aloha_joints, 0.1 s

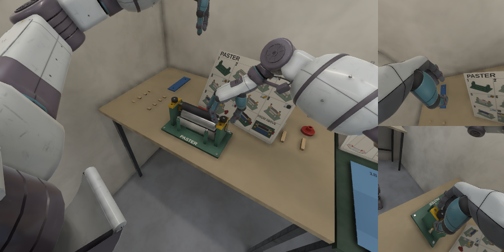R joints 110 4 -80 82 108 -75 -54, 603 287 953, 0 0 -100, -62 78 1, 41, tips 21 27 153, 34 89 154, 9 89 154. L joints 131 71 -81 90 64 -87 51, 775 591 1169, 0 0 -100, -82 -57 0, 43, tips 22 -26 153, 34 -90 154, 9 -89 154. Torso joints 396. Base. Head 47 45. Camera 205 59 1349, 48 52 -71, 73 -69 0
[2.293, 1.234, -1.406, 1.569, 1.121, -1.518, 0.882, 0.36, 0.022, -0.026, 0.153, 0.034, -0.090, 0.154, 0.009, -0.089, 0.154, 1.925, 0.067, -1.389, 1.427, 1.891, -1.311, -0.942, 0.35, 0.021, 0.027, 0.153, 0.034, 0.089, 0.154, 0.009, 0.089, 0.154, 0.396, 0.000, 0.000, 0.000, 0.816, 0.785]

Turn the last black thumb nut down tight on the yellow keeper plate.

[2.294, 1.234, -1.406, 1.569, 1.121, -1.519, 0.881, 0.36, 0.022, -0.027, 0.153, 0.033, -0.090, 0.154, 0.009, -0.089, 0.155, 1.935, 0.068, -1.400, 1.427, 1.901, -1.303, -0.943, 0.34, 0.021, 0.027, 0.154, 0.034, 0.088, 0.155, 0.009, 0.088, 0.155, 0.395, 0.000, 0.000, 0.000, 0.815, 0.785]
